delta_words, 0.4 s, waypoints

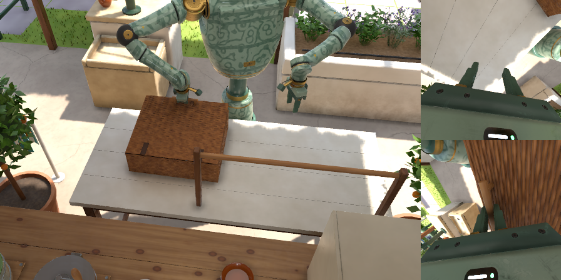R -125 1272 1464, 7 91 40, -14 41 -90, 14. L 356 1139 1270, -1 100 0, -28 0 96, 54. Base. Camera 1474, 0 73 68, 100 0 0

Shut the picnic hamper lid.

R right 2 down 9 away 3 tipaway 1 close 4 L right 1 away 1 tipaway 0 B500500500
